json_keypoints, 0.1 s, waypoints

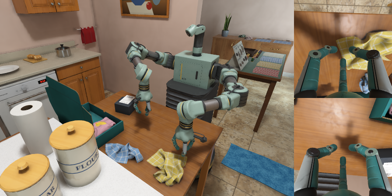R 547 -76 127, 2 0 -100, -36 -93 0, 36, tips 0 -26 147, 22 13 146, -22 13 146. L 624 225 61, 0 0 -100, 85 52 0, 36, tips 0 26 146, 22 -13 146, -22 -13 147. Base. Camera 1215 463 710, -69 -53 -50, -61 80 -1
{"right": {"points": [545.3, -75.6, 247.3, 557.4, -49.8, 127.4, 537.2, -101.8, 127.2], "thumb": [0.0, -26.2, 146.6], "index": [22.3, 12.7, 146.2], "middle": [-22.4, 12.8, 146.4]}, "left": {"points": [624.5, 224.9, 180.6, 648.1, 239.6, 60.6, 600.7, 210.7, 60.6], "thumb": [0.0, 26.2, 146.2], "index": [22.2, -12.6, 146.5], "middle": [-22.3, -12.7, 146.6]}, "base": [0.0, 0.0, 0.000]}

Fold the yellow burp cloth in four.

{"right": {"points": [530.4, -50.7, 232.5, 537.4, -23.1, 112.5, 524.5, -77.8, 112.4], "thumb": [0.0, -26.6, 146.5], "index": [22.5, 12.9, 146.8], "middle": [-22.5, 13.2, 146.2]}, "left": {"points": [629.8, 223.3, 167.6, 653.5, 237.7, 47.5, 605.5, 209.3, 47.6], "index": [22.8, -12.6, 146.4], "middle": [-23.0, -12.6, 146.6]}, "base": [0.1, 0.0, 0.000]}
